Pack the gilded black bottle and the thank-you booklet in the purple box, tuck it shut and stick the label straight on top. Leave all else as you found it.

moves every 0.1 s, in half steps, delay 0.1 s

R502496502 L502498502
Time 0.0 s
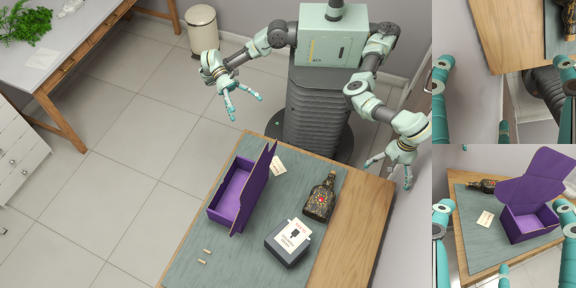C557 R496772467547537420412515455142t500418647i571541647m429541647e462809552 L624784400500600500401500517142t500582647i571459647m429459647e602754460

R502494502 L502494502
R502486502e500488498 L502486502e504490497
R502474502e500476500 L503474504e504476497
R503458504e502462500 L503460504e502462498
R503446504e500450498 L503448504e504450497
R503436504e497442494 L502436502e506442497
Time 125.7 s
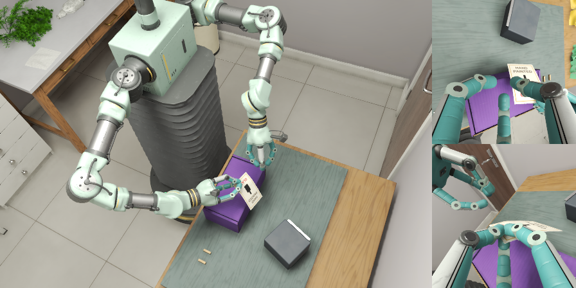C557 R488777388587524542502585448000t500494647i506503647m492505646e379722366 L510771401504586449494450414022t500518647i517490647m484491647e524699497

R451516528513472477500 L437538468499544507500t500497500i496502500m503502500
R456516528509480484500 L442542472498544508500t500499499i498501499m502501499
R464514521506486490500 L449544480497540506500t500494497i493504496m507504496
R479508516 L463538486497532506500t500498499i498501499m503502499
L474528493497522504500t500494498i493504497m507504496
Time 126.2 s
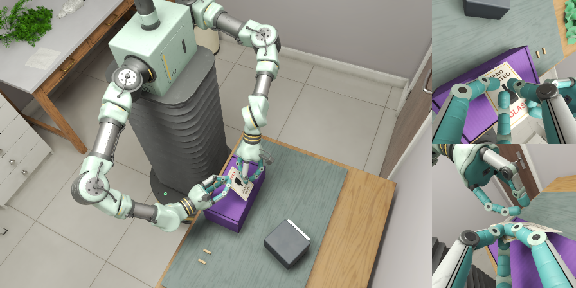C557 R479780393580507559523588458000t500494647i506503647m492505646e381726366 L496780393483586452469449420011t500513646i512493645m489494646e519712490

L488516499497512504500t500492497i490506495m510506494
Lt500490495i487507493m512507492
Lt500505502i504498503m495497503
hold
L497496504
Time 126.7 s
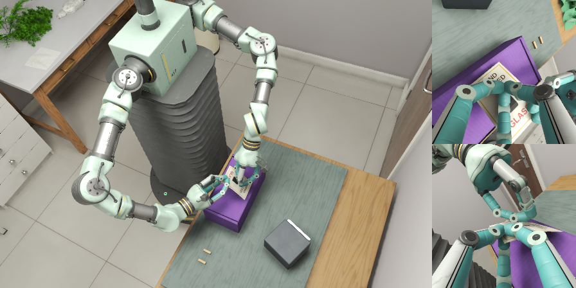C557 R477781394579507561524588459000t500494647i506503647m492505646e381727366 L493785392476585453462447424002t500510645i508496644m493496644e518717488

hold
hold
R500496504
R501496506 L498494505
hold
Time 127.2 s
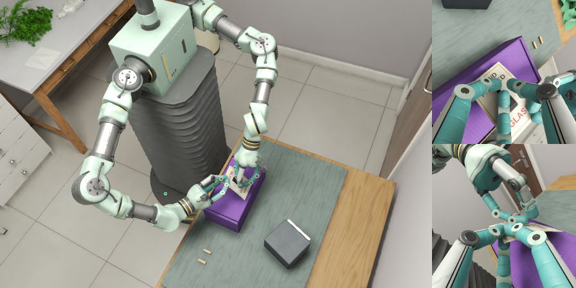C557 R478781394579507561524588459000t500494647i506503647m492505646e381727366 L493784392476585453462447424010t500513646i511494646m489494646e518717488

hold
hold
R499500503503502496500
R499506503504504495500
R499514503508506494500 L497498504
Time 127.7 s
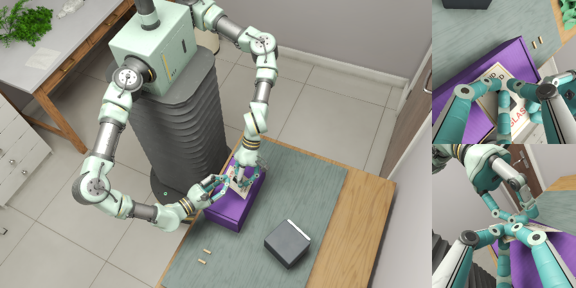C557 R478781395579506560525588460000t500494647i506503647m492505646e381727366 L493784392476585453462447424010t500513646i511494646m489494646e518717489

R497520504509508495500 L497500504
R497522504510506502500 L497508504
R496524505511504512500 L497514504
R496524505512500523500 L499524503
R496524505514500531500 L499530503
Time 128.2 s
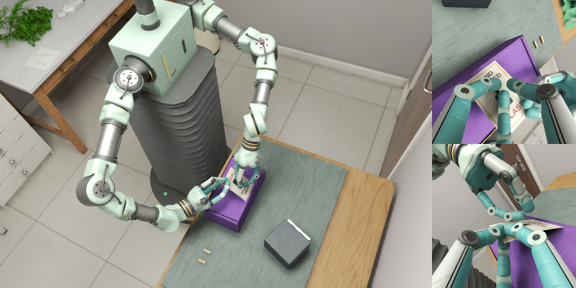C557 R477786395582503557521591465000t500494647i506503647m492505646e383731366 L493786392476585453462447424010t500513646i511494646m489494646e518718488

R496518505514500531500 L499534503
R496514505514500527500 L498534505
R496508505509500518500 L498530505
R497504504506500511500 L500528504
L499526503
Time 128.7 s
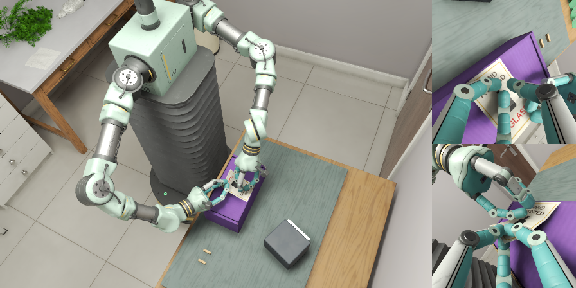C557 R477791395580513558503597475000t500494647i506503647m492505646e383729366 L493794392476585453462447424010t500513646i511494646m489494646e517724488

L499524503
L497518504
Rt500506497i491495495m507496496 L498512505
Rt500502499i497498499m502498499 Lm499499501
Rt500499500i501500500m499500500 L497506504i501498501
